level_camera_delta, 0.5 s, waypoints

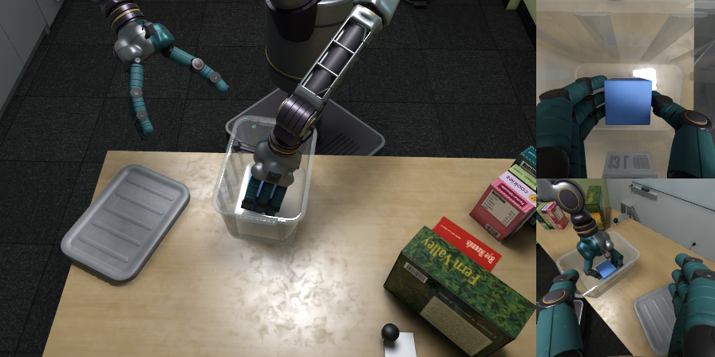R -231 815 805, 53 58 -63, -76 -1 -65, 202, tips 0 -120 232, 37 116 235, 0 117 235, -37 117 235. L -36 1106 739, -26 96 4, 17 0 99, 82, tips 0 60 232, 37 -50 234, 0 -50 234, -37 -49 234. Camera 1177, -1 82 58, 100 2 0

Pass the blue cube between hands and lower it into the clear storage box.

R500500500t500500500i500501500m500500500r500500500 L500500500500500500525t500513500i500484500m500484500r500484500
